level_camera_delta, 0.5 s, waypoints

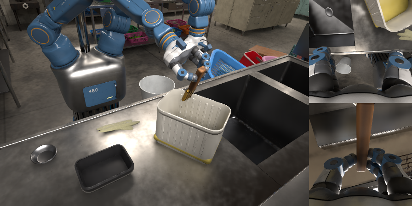R 135 277 522, 60 43 -68, 80 -27 53, 15, tips 0 -17 115, 15 21 117, -15 22 117. L 172 360 774, 0 100 0, -85 0 -52, 115, tips 0 72 116, 15 -71 117, -15 -71 117. Camera 623, 3 60 80, 100 -4 0

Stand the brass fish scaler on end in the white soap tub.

R582595505465455497485t500518487i500482489m500483490 L500500500
